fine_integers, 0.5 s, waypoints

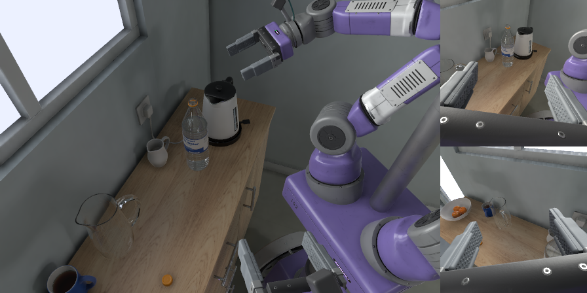R 222 -363 513, 92 -12 -36, -12 -99 3, 94. L 385 84 498, -19 -93 -31, -96 24 -13, 94. Camera 548 234 951, -28 -61 -74, -91 42 0
22193,-36273,51297,25134,-1243,17186,9400,38469,8369,49764,11728,-16516,10062,9400

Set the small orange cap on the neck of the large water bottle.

36076,-32830,42404,27626,332,13600,9400,38481,8353,49761,11725,-16517,10054,9400
